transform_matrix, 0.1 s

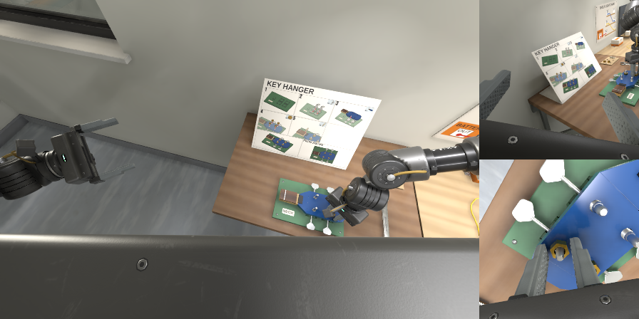R 290 -330 59, 0 0 -100, 81 58 0, 27. L 379 296 356, 47 -88 -7, -83 -41 -39, 110. Base. Camera 117 1 744, 50 0 -87, 1 -100 0
right matrix: -0.582 0.813 0.002 0.290 0.813 0.582 -0.005 -0.330 -0.005 -0.001 -1.000 0.059; gripper: 0.027
left matrix: -0.316 -0.826 0.467 0.379 -0.240 -0.407 -0.881 0.296 0.918 -0.390 -0.070 0.356; gripper: 0.110
base: 0.000 0.000 0.000

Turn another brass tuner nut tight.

right matrix: -0.583 0.812 -0.005 0.292 0.812 0.583 -0.005 -0.329 -0.001 -0.007 -1.000 0.060; gripper: 0.000
left matrix: -0.316 -0.826 0.467 0.379 -0.240 -0.407 -0.881 0.295 0.918 -0.390 -0.070 0.356
